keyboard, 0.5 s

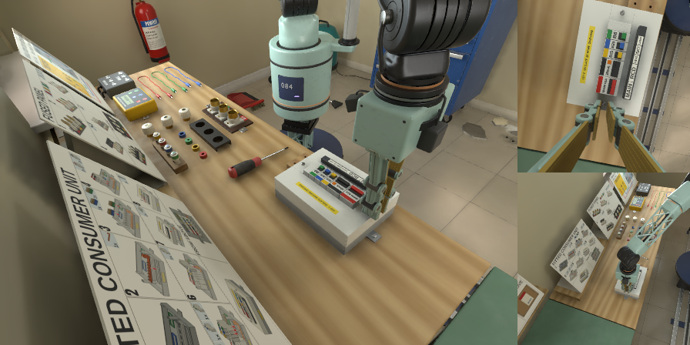R 187 442 365, 0 100 0, 76 0 65, 13. Base. Camera 534, -7 67 73, 100 10 0

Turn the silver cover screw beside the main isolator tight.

> d2 f1 w6 q44
